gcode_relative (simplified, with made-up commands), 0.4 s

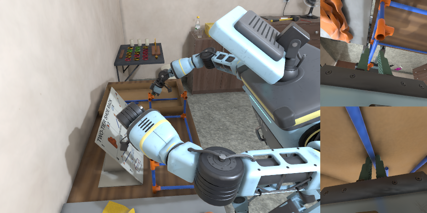R 577 -643 19, 51 1 -86, -2 100 0, 11. L 506 72 210, -47 0 -88, 1 -100 0, 22. Base. Camera 517 589 770, 0 -83 -55, -100 3 -3

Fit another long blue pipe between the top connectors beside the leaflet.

T1 G91 G1 X0.2 Y0.4 Z16.7 A0.0 B0.0 C0.0 S0.4
